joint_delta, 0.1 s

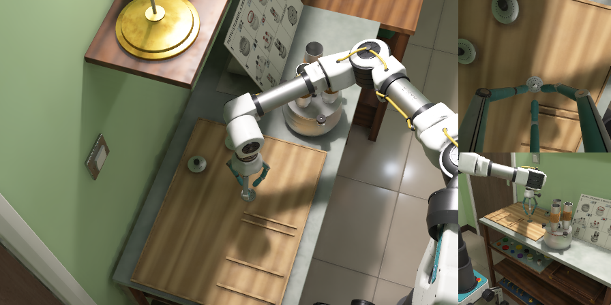R joints 67 52 -84 88 -104 78 57, 522 -253 70, 0 1 -100, -94 34 0, 28, tips 0 -20 199, 18 10 200, -18 11 200. Torso joints 473. Base. Camera 277 490 1747, 17 -44 -88, -96 -29 -4

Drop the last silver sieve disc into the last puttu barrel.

R498499499498498497499501t500500500i500500500m500500500 B500500500
